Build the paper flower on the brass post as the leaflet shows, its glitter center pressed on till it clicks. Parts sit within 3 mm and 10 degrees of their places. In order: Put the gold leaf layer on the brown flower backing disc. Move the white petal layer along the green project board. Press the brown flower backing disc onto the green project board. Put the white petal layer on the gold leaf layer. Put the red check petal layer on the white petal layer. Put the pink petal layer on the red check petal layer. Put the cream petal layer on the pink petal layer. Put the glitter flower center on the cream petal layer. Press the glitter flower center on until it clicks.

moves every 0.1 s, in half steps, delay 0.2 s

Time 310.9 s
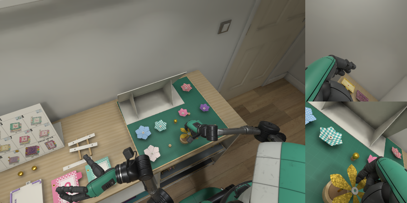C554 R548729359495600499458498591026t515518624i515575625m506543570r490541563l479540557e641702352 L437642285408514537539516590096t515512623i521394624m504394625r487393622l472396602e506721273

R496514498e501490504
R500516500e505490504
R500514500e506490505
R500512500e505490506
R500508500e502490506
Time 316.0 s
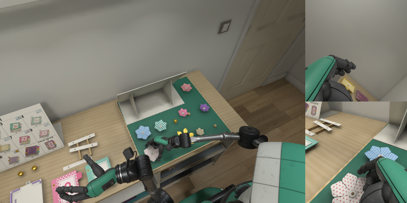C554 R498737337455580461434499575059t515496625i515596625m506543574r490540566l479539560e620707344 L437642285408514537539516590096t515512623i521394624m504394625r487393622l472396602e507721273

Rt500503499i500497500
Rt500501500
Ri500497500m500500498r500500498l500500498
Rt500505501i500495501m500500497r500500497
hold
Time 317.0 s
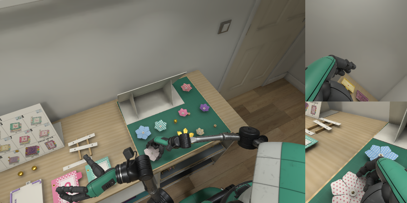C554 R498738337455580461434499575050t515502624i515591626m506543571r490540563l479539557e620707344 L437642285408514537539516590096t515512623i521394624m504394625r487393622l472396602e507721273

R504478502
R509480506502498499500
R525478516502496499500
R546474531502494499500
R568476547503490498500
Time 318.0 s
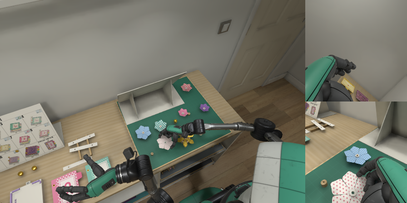C554 R522728352461583461427498568050t515502624i515591626m506543571r490540562l478540557e642700353 L437642285408514537540516590096t515512623i521394624m504394625r487393622l472396602e506722273

R597492562504490495500
R597494562503490498500
R595494559503488498500
R588492557502488496500
R567494542502492496500
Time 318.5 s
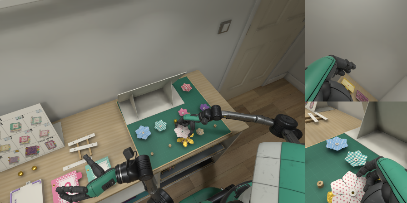C554 R547726368466586461421497561050t515502624i515591626m506543571r490540562l478540557e664693353 L437642285408514537539516590096t515512623i521394624m504394625r487393622l472396602e506722273

R542496529502496499500
R520500513
hold
hold
hold
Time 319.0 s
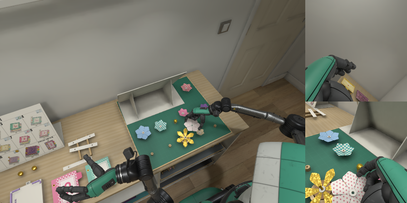C554 R557725374469587461419497558050t515502624i515591626m506543571r490540562l478540557e670690351 L437642285408514537539516590096t515512623i521394624m504394625r487393622l472396602e506722273

R494498492
R490498483502500499500
R480500470503500498500
R472500459503500498500
R467500450503500498500
R467502450505502496500
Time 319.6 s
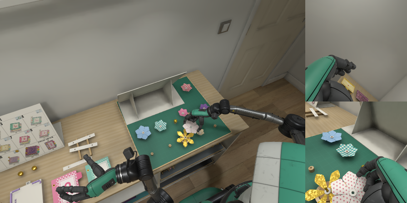C554 R553725369470588462419497558050t515502624i515591626m506543571r490540562l478540557e668691352 L437642285408514537539516590096t515512623i521394624m504394625r487393622l472396602e506722273

R471504454
R478504464504500499500
R487508480
R494512492
R498514497
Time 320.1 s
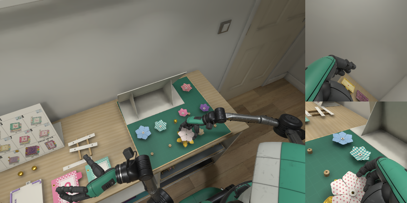C554 R547727359472589465419497558050t515502624i515591626m506543571r490540562l478540557e664692353 L437642285408514537539516590096t515512623i521394624m504394625r487393622l472396602e506722273

R499514498
R500514500
R501516502
R502514499
R502510499
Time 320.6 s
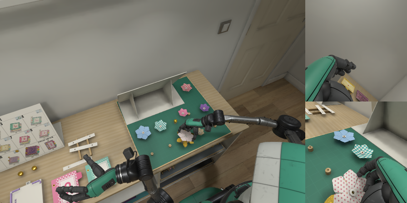C554 R546731358472589465419497558048t516503624i515589626m506543571r490540562l478540557e663694352 L437642285408514537539516590096t515512623i521394624m504394625r487393622l472396602e506722273

R500504500t499503500
Rt499502500
hold
hold
R500496500
R500490500
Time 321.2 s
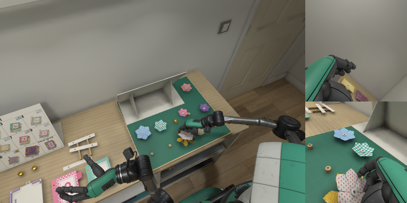C554 R546732358471589465419497558046t515505624i515588626m506543571r490540562l478540557e664694352 L437642285408514537539516590096t515512623i521394624m504394625r487393622l472396602e506722273

R500482500
R501476502
R506474508504500495500
R511478514510502490500
R518482524519502486500
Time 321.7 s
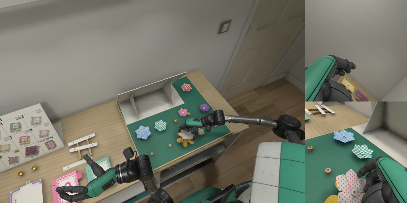C554 R547728359472589465419497558046t515505624i515588626m506543571r490540562l478540557e663693353 L437642285408514537539516590096t515512623i521394624m504394625r487393622l472396602e506722273

R524486532526500481500
R525488536526500478500
R525488536526500478500
R524490535526500478500
R523490530524500479500
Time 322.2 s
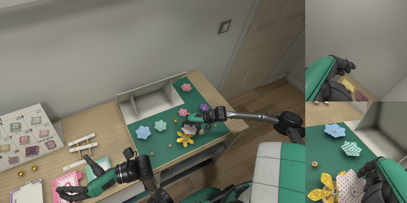C554 R552725367486597483419499559046t515505624i515588626m506543571r490540562l478540557e662687355 L437642285408514537539516590096t515512623i521394624m504394625r487393622l472396602e506722273

R518492524520500483500
R512494516513500490500
R505498506506500495500
hold
R500500500
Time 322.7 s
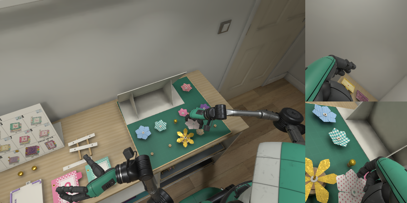C554 R558723374500600499419500558046t515505624i515588626m506543571r490540562l478540557e661684356 L437642285408514537539516590096t515512623i521394624m504394625r487393622l472396602e506722273

hold
hold
hold
R514500502500504500500
R533502508503510500500
R562504516504518499500
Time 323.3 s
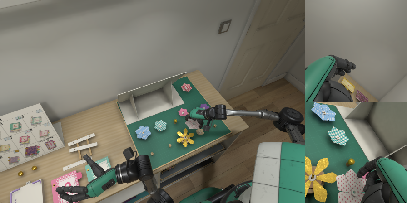C554 R558723374500600500419500559046t515505624i515588626m506543571r490540562l478540557e662684356 L437642285408514537539516590096t515512623i521394624m504394625r487393622l472396602e506722273

R587506522504526499500
R601508524506530501500
R605514526507532500500t501501500
R605520526506532498500
R602526526506530498500
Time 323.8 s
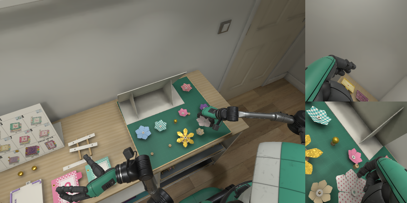C554 R580725379501600505435497576046t515505624i515588626m506543571r490540562l478540557e680681349 L437642285408514537539516590096t515512623i521394624m504394625r487393622l472396602e506722273

R599528525506528498500
R592528523504526499500
R570522517504520499500
R546514511503514498500
R521506504502508499500
